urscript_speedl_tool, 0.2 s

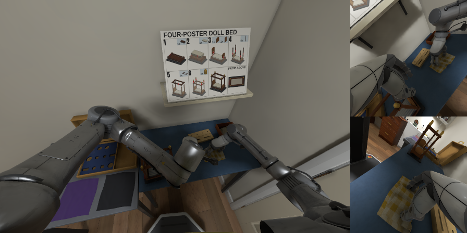R 274 767 407, 0 100 0, -99 0 -16, 69, tips 12 11 134, 26 95 136, 7 97 135, -11 43 70. L 77 551 284, 0 100 0, -13 0 -99, 32, tips 15 -27 134, 25 -75 135, 7 -75 135, -11 -43 72. Base. Head -4 45. Camera 784, 0 71 71, 100 0 0

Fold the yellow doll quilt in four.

speedl(in_tool([0.001, -0.004, -0.006, 0.02, 0.01, 0.00]), a=5) # right
rq_move(132) # right
set_thumb([0.005, 0.023, -0.004]) # right
set_index([-0.005, -0.019, 0.000]) # right
set_middle([0.000, -0.022, 0.001]) # right
set_ring([0.000, 0.000, 0.000]) # right
speedl(in_tool([0.000, 0.000, 0.000, 0.00, 0.00, 0.00]), a=5) # left
rq_move(176) # left
set_thumb([0.000, 0.000, 0.000]) # left
set_index([0.000, 0.000, 0.000]) # left
set_middle([0.000, 0.000, 0.000]) # left
set_ring([0.000, 0.000, 0.000]) # left
set_base([0.000, 0.000, 0.00])
set_head([0.00, 0.00])
